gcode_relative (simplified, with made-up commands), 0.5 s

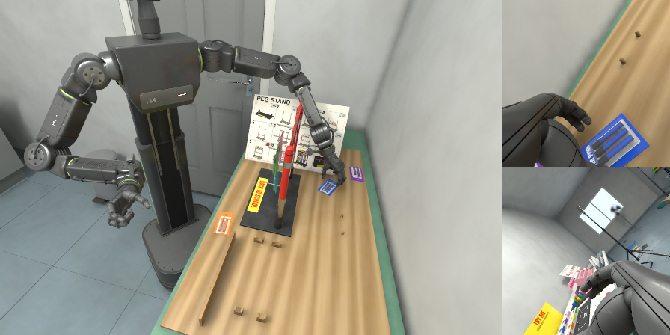R 513 -248 230, 95 31 7, 31 -95 0, 54, tips 12 6 105, 20 73 105, 5 72 105, -8 34 55, -18 32 50. L 568 475 48, 0 0 -100, -97 -24 0, 52, tips 13 -8 105, 20 -72 106, 5 -71 105, -8 -34 55, -18 -33 50. Base. Camera 1016 -275 706, -64 48 -60, 58 82 4

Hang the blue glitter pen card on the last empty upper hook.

T1 G91 G1 X0.0 Y0.0 Z0.0 A0.0 B0.0 C0.0 S54.0
T2 G91 G1 X0.3 Y0.3 Z-16.7 A0.0 B0.0 C0.0 S49.0
T2 M100 (thumb) -0.2 4.1 0.3
T2 M100 (index) 1.0 0.9 0.0
T2 M100 (middle) 0.0 -0.7 0.0
T2 M100 (ring) 0.3 0.1 0.9
T2 M100 (little) -0.3 0.1 1.0
